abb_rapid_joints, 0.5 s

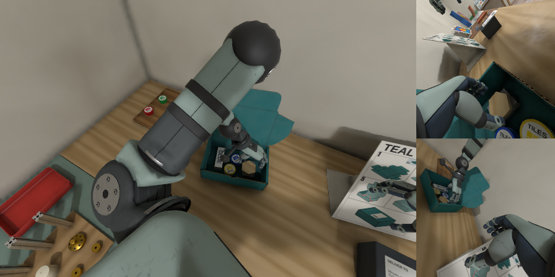R joints 141 60 42 121 21 -15 -79, 466 -146 243, 14 22 -96, 49 83 26, 66, tips 12 0 105, 18 79 106, 3 78 105, -11 79 103. L joints 125 -4 -24 123 -56 10 -67, 420 165 66, 0 -1 -100, -56 83 -1, 61, tips 12 -3 104, 17 -76 105, 3 -76 105, -11 -76 102. Torso joints 725. Base. Head 48 54. Camera 105 54 647, 39 43 -82, 74 -67 0
T_ROB_R: MoveAbsJ [140.7,59.9,41.5,121.5,21.2,-15.4,-79.2], vmax, fine, tool0;
T_ROB_R: g_MoveTo 66.0;
T_ROB_R: Set_thumb [12.5,-0.3,104.7];
T_ROB_R: Set_index [17.8,78.6,105.8];
T_ROB_R: Set_middle [3.0,78.0,105.5];
T_ROB_R: Set_ring [-10.7,78.6,102.6];
T_ROB_L: MoveAbsJ [125.1,-3.8,-24.2,122.6,-56.3,10.5,-66.8], vmax, fine, tool0;
T_ROB_L: g_MoveTo 60.6;
T_ROB_L: Set_thumb [12.3,-2.7,104.4];
T_ROB_L: Set_index [17.3,-75.9,105.3];
T_ROB_L: Set_middle [3.2,-75.8,105.3];
T_ROB_L: Set_ring [-10.9,-76.4,102.5];
Set_torso [724.5];
Set_base [0.0,0.0,0.0];
Set_head [47.7,54.5];

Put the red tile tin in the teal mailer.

T_ROB_R: MoveAbsJ [140.5,59.9,41.5,121.4,21.1,-15.4,-79.2], vmax, fine, tool0;
T_ROB_R: g_MoveTo 65.6;
T_ROB_R: Set_thumb [12.6,-0.2,104.7];
T_ROB_R: Set_index [17.8,78.8,105.8];
T_ROB_R: Set_middle [3.0,78.2,105.5];
T_ROB_R: Set_ring [-10.7,78.7,102.5];
T_ROB_L: MoveAbsJ [137.0,2.8,-37.7,132.6,-59.1,2.5,-70.9], vmax, fine, tool0;
T_ROB_L: g_MoveTo 61.1;
T_ROB_L: Set_thumb [12.4,-2.7,104.4];
T_ROB_L: Set_index [17.3,-75.8,105.3];
T_ROB_L: Set_middle [3.2,-76.0,105.3];
T_ROB_L: Set_ring [-10.9,-76.5,102.4];
Set_base [0.1,0.0,0.0];
